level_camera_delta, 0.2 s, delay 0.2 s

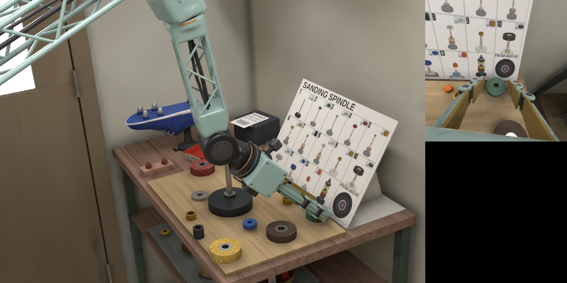R 203 810 1366, 69 68 22, 31 0 -95, 72. Camera 858, -3 41 91, 100 8 0

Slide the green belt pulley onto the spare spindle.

R502505500500500500499
